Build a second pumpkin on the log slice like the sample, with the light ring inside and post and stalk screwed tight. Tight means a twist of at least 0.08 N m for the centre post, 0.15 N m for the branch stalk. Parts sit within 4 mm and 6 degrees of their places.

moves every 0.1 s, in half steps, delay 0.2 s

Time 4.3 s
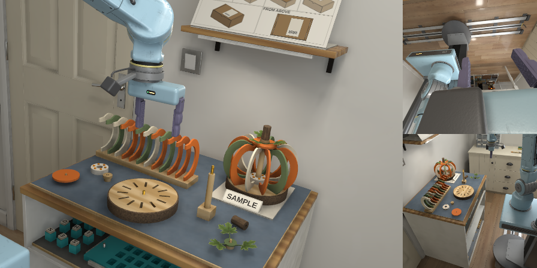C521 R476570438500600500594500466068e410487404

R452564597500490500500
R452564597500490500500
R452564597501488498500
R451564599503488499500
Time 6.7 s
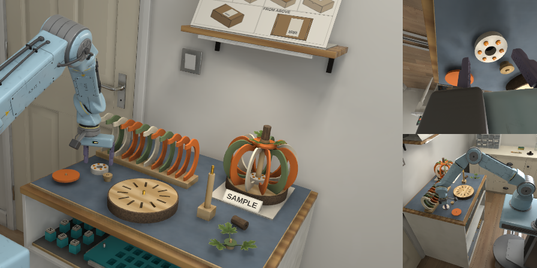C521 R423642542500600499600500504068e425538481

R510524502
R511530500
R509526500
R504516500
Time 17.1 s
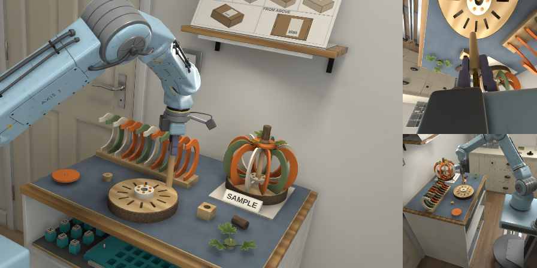C521 R489606495500600500464500593016e464521425

R469518506500474500500
R485514504
R495508502500498500500
hold
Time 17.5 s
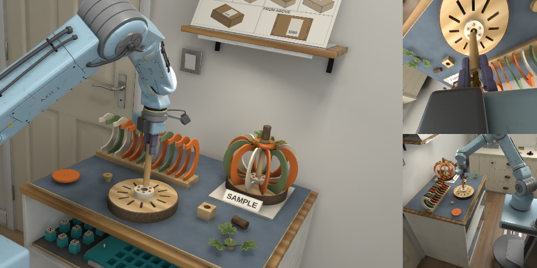C521 R477610497499600499433500574016e463520426

hold
R500502500
hold
R500500500
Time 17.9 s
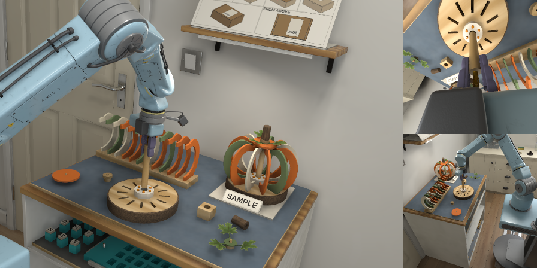C521 R476611497499600499432500573016e463520427

hold
R500500500
R502504501
R502508501
R500510500
R500512500
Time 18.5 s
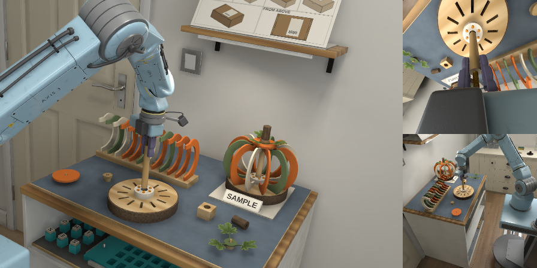C521 R476611497499600499432500573016e463521427

R500510500
R500508500
R498510499
R500512500
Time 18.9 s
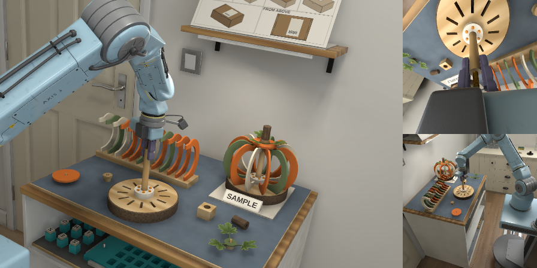C521 R476614497499600499432500573016e464522428

R500510500
R500506500
hold
R502504501
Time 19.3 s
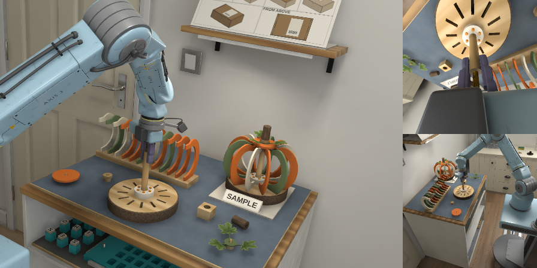C521 R476616497499600499432500573016e464522428

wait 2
R502504501500514500500
R500504500501532498500e498498499
R498504499501560498500
R496504498501586498500
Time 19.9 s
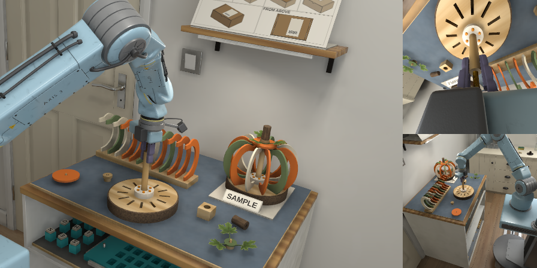C521 R476616497499600499435500576016e464522428

R495504498501598498500e462472525
R494504499501604498500
R493504501498608499500
R495504502498608499500
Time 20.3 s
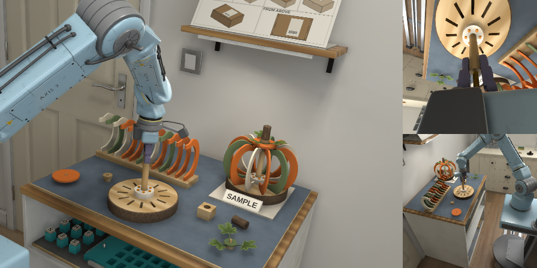C521 R475616496499600500486500599016e460519430

R494504504498608499500
R494504504498610499500
R496504505498610499500
R497504507498610499500
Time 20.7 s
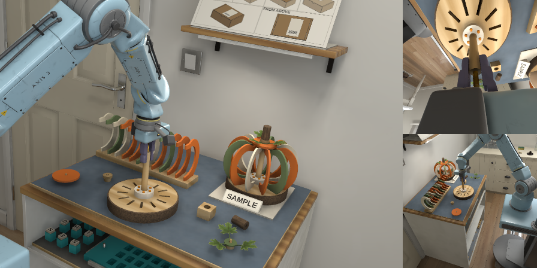C521 R473616497500600500562500578016e453515435

R497504507498612499500
R499504508498612499500
R501504507499614502500
R503504508499614502500
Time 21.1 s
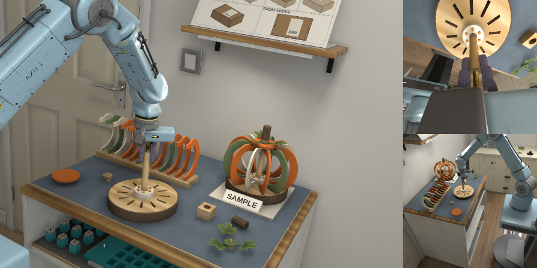C521 R472616498500600500600500508016e446512441

R503504508497614501500
R504504506497612501500
R506504505499612502500
R507504503499612502500e480506524
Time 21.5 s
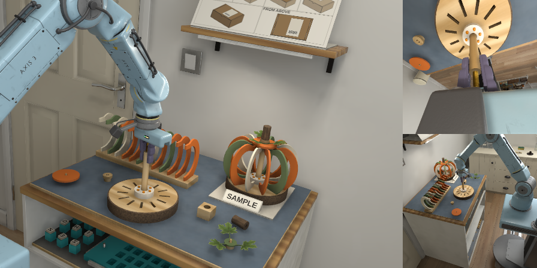C521 R473616500500600500572500431016e439512447

R507504503500612500500e480506524
R508504501500612500500
R509504500500614500500
R508504497500614500500
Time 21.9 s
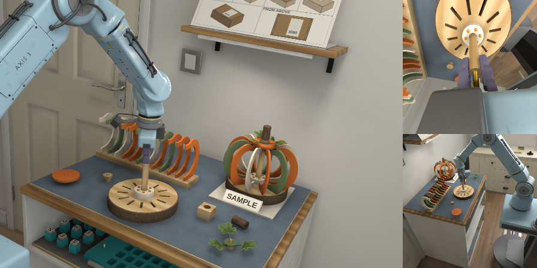C521 R475616501500600500487500401016e433513454

R506504496500610500500
R506504496500612500500
R505504494500612500500
R503504493500614500500
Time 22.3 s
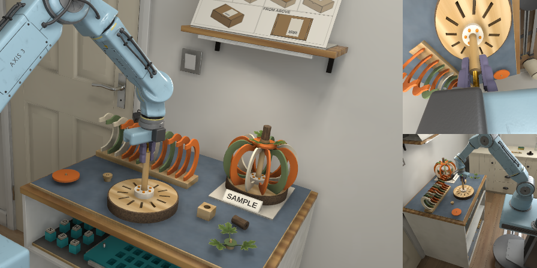C521 R476616500500600500423500436016e428514458

R503504493500612500500
R501504494500610500500
R499504493500606500500e471514524
R499504493500602500500
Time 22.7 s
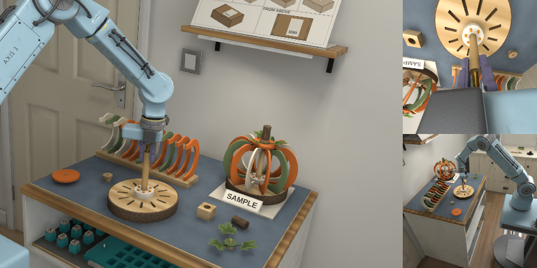C521 R476616498499600500401500514016e422516464

R500504496500578500500
R499504497498550499500
R501504498498526499500
hold
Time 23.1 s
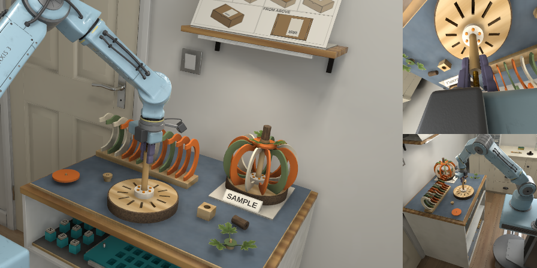C521 R476616497499600500434499575016e416519469

R503504499500504500500
hold
hold
R503504499500500500510
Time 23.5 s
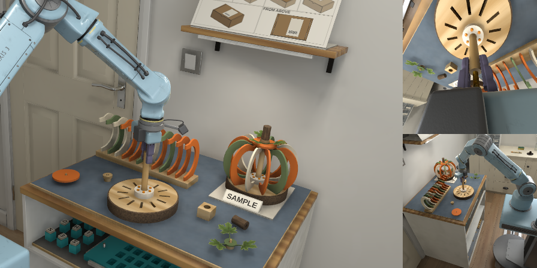C521 R476616497499600500443499582016e414520470

R503504499500500500509
hold
hold
R499500502500498500500
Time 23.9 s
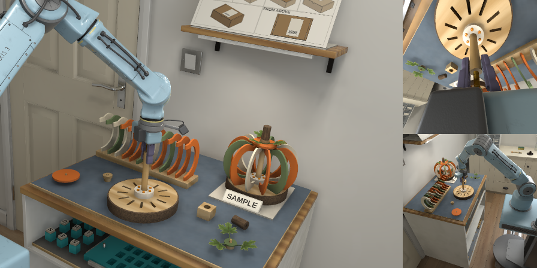C521 R476616497499600500444499583024e414520470

R502498501500486500500
R503496497500470500500
R504496500500442500500
R506500505500414500500
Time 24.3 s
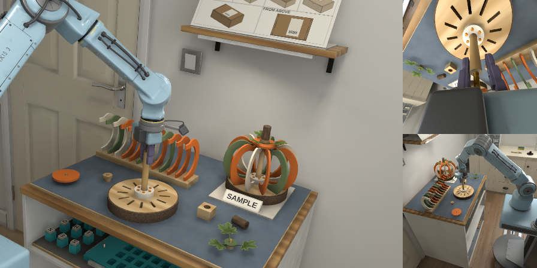C521 R476616497499600500440500580026e415520470

R507500510500396500500
R504500511500388500500
R501500513500384500500
R499500513500384500500e538488469
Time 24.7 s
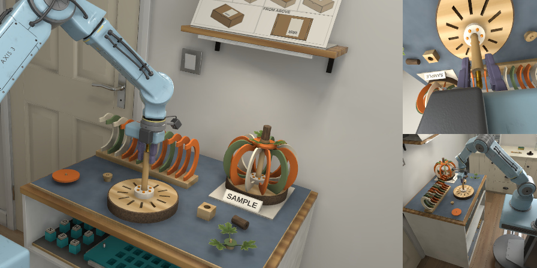C521 R477616498500600500406500534026e420517466

R495500511500382500500
R493500510501384503500
R491500509499386502500
R490500507500384500500
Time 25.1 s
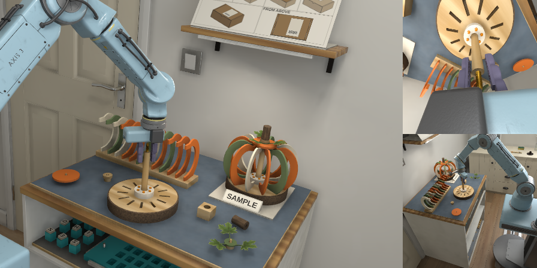C521 R477616500500600500415500448026e428514459

R488500503500386500500
R487500501500384500500
R487500499500384500500
R489500495500384500500
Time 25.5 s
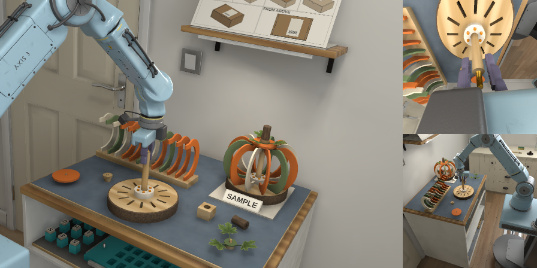C521 R475616502500600500485500401026e434513454

R490500493500382500500
R491500491500382500500
R493500490500384500500
R496500489500384500500
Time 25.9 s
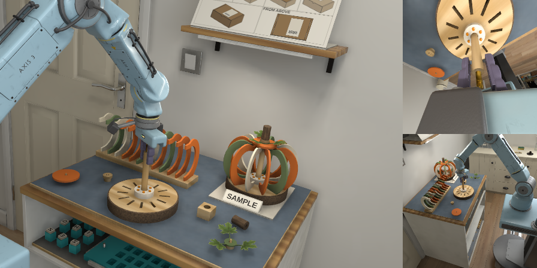C521 R472616501500600500567500426026e439512448

R499500488500384500500
R501500487500386500500
R503500488500386500500
R505500489500388500500e537510466
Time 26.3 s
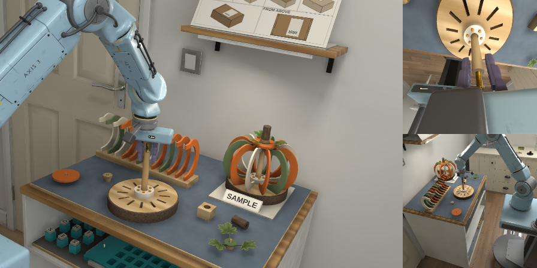C521 R471616498500600500600500504026e445512442

R509500491500392500500
R510502492499394502500
R511500496500394500500
R510500498500394500500
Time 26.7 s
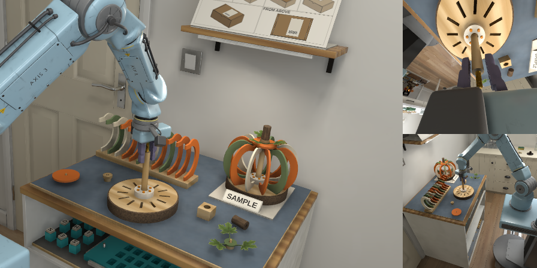C521 R473616496501600500563500578026e452514435

R511500500500394500500
R511500505500396500500
R508500506499406502500
R504500506499432502500
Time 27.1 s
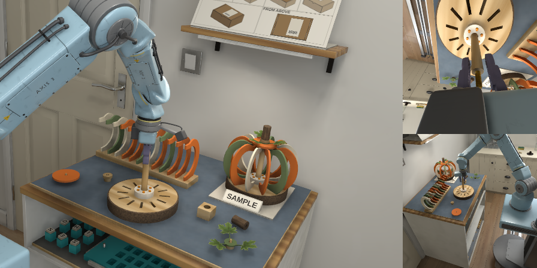C521 R475616495501600499488501599026e458518431

R500502504500460500486
R499500502500484500500
R499500502500496500500
hold
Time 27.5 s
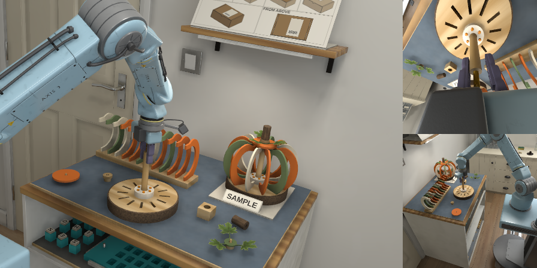C521 R476616497500600499440501580025e462521429

R500500500
R500500500502500501494
R500500500500506500500
R500502500500518500500
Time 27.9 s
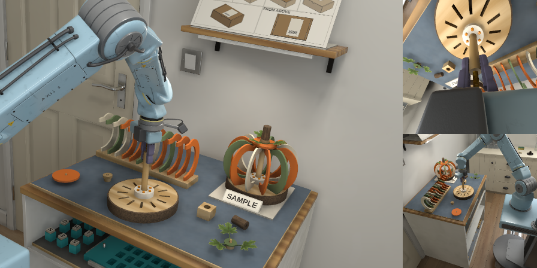C521 R476616497500600499438501579016e462521429

R498502499500538500500
R496504498500568500500
R494504499500590500500
R492504499500600500500e478486514
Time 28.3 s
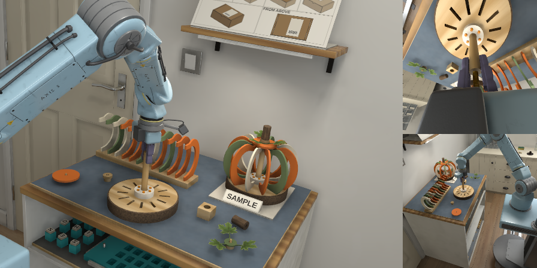C521 R476616497500600499450501587016e461520430

R491504500500606500500e477488516
R492504503500608500500
R491504505500612500500
R493504506500612500500
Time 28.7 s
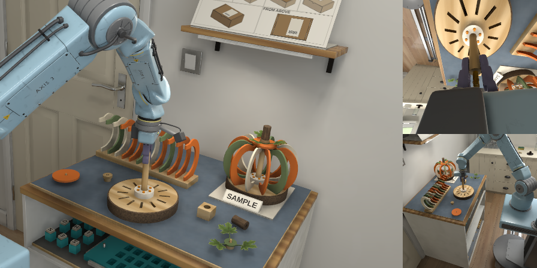C521 R474616496500600500520500598016e456517433

R495504506500610500500
R496504509500612500500
R496504509499612502500
R498504510499610502500
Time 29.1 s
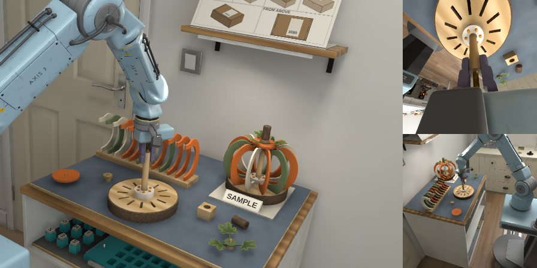C521 R473616497500600500586500550016e450514438

R500504509498612499500
R502504510500612500500
R505504509499610502500e479502526
R506504507499612502500e481504527
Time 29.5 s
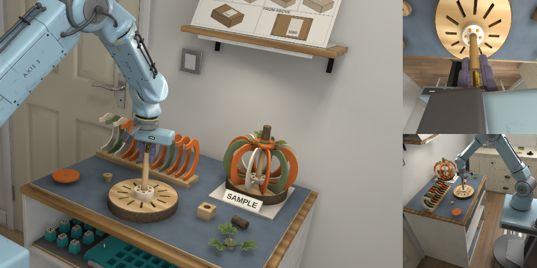C521 R472616499500600500595500469016e443512444

R506504507499612502500e479504528
R508504506499610502500e476506529
R509504504499612502500e476506529
R508504501500612500500e477506527
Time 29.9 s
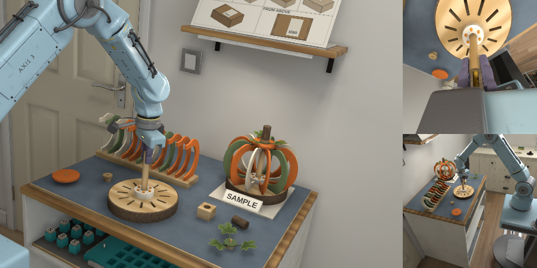C521 R473616500500600500541500409016e438512450

R509504500500610500500
R508504497500612500500
R508504497500612500500
R507504494500612500500
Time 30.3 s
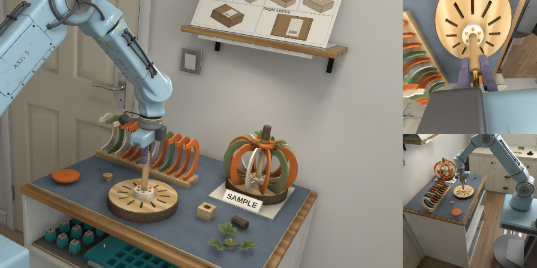C521 R475616500500600500460500408016e432513455

R505504494500612500500
R503504493500612500500
R501504492500612500500
R500504491500612500500
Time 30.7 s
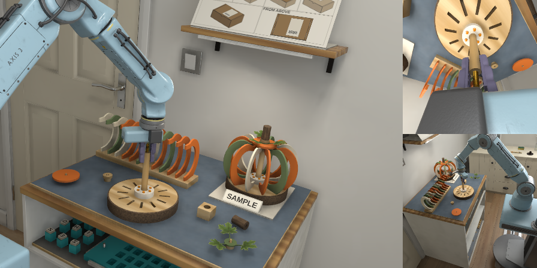C521 R476616499500600500405500469016e426515461

R497504492500608500500e471514526
R496504494500606500500
R496504494500594500500
R497504497500566500500
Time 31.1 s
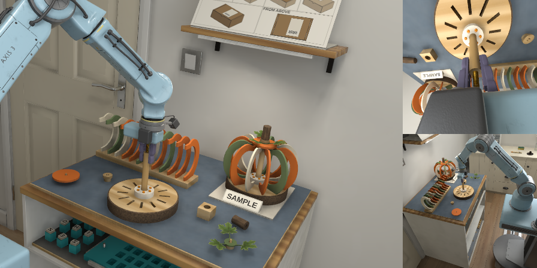C521 R476616498500600500413500549016e419517467

R499504497500538500500
R498504499498518499500
hold
hold
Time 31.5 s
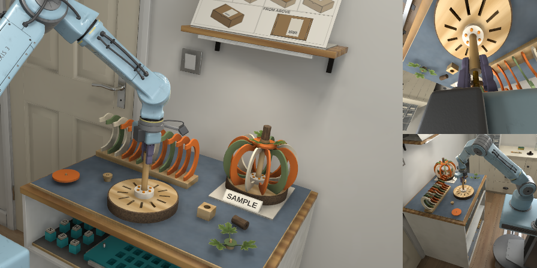C521 R476616497499600501448499586016e414520471

R500504500500500500510
R500504500500500500509
hold
hold
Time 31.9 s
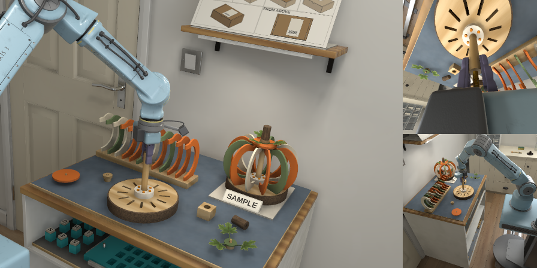C521 R475616497500600500451500587017e413520471

hold
R501498498500490500500
R503496497500474500500
R507498499500450500500
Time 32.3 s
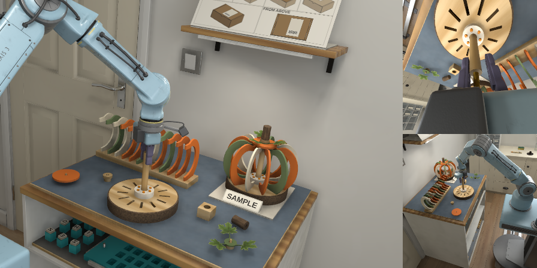C521 R476616497500600500450500587026e414520471

R507500503500422500500
R507500508500404500500
R507498510500396500500
R503500512500390500500e538486469
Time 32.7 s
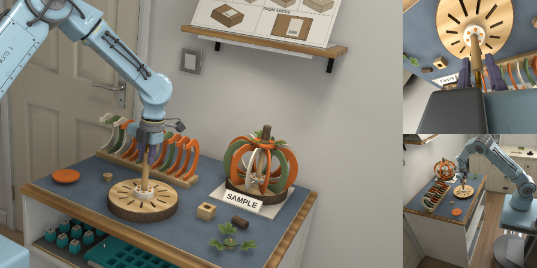C521 R477616497500600500417500555026e417518468

R499500513500390500500
R498498510500390500500
R495500511499390502500
R495500511499390502500
